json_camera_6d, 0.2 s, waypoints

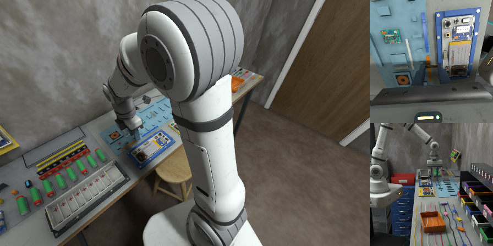R -208 51 651, 0 68 73, 71 51 -48, 30. Camera 557, 0 -68 -73
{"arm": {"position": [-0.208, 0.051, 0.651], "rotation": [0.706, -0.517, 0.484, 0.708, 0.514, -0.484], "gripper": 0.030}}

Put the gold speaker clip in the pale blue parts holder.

{"arm": {"position": [-0.223, 0.019, 0.682], "rotation": [0.705, -0.520, 0.483, 0.710, 0.515, -0.481], "gripper": 0.022}}
